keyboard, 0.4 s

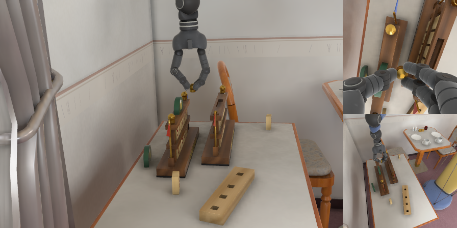R 53 313 1353, 1 100 1, 100 -1 -1, 7, tips 0 -16 176, 15 15 178, -15 13 177. Base. Camera 541, -1 29 96, 100 5 0

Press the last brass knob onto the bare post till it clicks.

> d42 f4 s77 e7 x7 thumb 0 -2 1 index 0 1 0 middle 0 2 1
